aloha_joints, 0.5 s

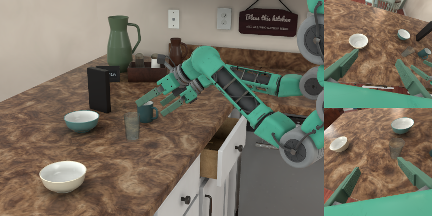R joints 7 -29 63 60 47 -57 153, 600 -212 178, 75 31 -59, 39 -92 1, 104. L joints -23 -21 41 101 141 84 -9, 538 74 319, 80 -8 -60, -10 -100 0, 104. Torso joints 602. Base. Camera -42 1375 798, 36 -87 -34, -93 -38 -1
[-0.394, -0.359, 0.722, 1.770, 2.466, 1.470, -0.160, 1.00, 0.123, -0.503, 1.106, 1.039, 0.829, -0.991, 2.677, 1.00, 0.602, 0.000, 0.000, 0.000]

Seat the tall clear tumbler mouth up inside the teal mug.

[-0.395, -0.358, 0.722, 1.769, 2.466, 1.470, -0.159, 1.00, 0.111, -0.514, 1.100, 1.046, 0.806, -0.943, 2.695, 1.00, 0.602, 0.000, 0.000, 0.000]
